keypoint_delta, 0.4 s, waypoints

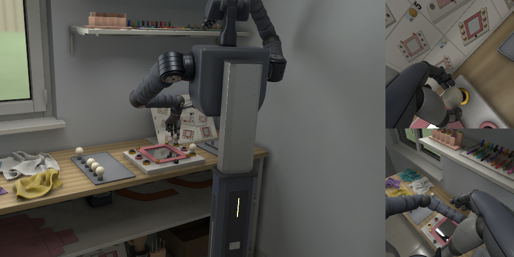R 102 45 1818, -26 87 -42, -85 0 52, 96, tips 15 -12 123, 21 106 124, 4 106 125, -13 107 122, -28 104 102. L -63 661 2065, 10 97 -22, 37 -24 -90, 42, tips 15 -18 124, 24 -75 125, 7 -76 126, -10 -41 65, -21 -39 58. Base. Camera 1503, 1 28 96, 100 -5 0

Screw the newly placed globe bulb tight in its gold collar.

R500500499499500501500500502t500500500 L483500481559503580508497496t500495500i500505500m500506500r500501501l500500502 B500500500
